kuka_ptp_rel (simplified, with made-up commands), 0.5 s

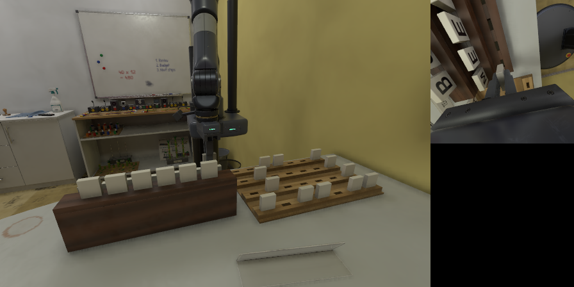R joints 10 43 98 0 39 -105, 468 -71 122, 0 0 -100, -100 -9 0, 12. Torso joints 534. Base. Camera 1018 -149 359, -93 17 -32, 19 98 -3

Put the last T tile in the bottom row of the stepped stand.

PTP_REL {A1 -0.01, A2 6.75, A3 -0.48, A4 -0.04, A5 -6.28, A6 0.05}
GRIP(0.2)
